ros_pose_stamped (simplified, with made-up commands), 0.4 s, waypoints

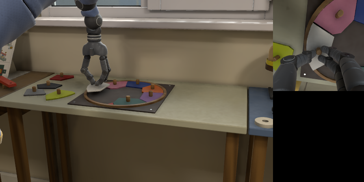R 704 19 58, 0 1 -100, 49 -87 -1, 7, tips 0 -17 176, 15 15 178, -15 9 177. Base. Camera -231 -1037 455, 72 63 -31, 65 -76 -2
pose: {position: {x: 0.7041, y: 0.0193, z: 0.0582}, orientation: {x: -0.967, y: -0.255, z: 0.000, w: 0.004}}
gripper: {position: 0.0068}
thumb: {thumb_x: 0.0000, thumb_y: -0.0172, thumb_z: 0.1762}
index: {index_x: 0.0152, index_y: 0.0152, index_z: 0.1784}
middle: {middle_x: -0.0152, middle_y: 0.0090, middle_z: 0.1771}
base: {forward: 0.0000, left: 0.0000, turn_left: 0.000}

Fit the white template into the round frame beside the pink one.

pose: {position: {x: 0.7041, y: 0.0187, z: 0.0504}, orientation: {x: -0.966, y: -0.257, z: -0.001, w: 0.001}}
gripper: {position: 0.0000}
thumb: {thumb_x: 0.0000, thumb_y: -0.0147, thumb_z: 0.1755}
index: {index_x: 0.0152, index_y: 0.0109, index_z: 0.1770}
middle: {middle_x: -0.0152, middle_y: 0.0091, middle_z: 0.1771}
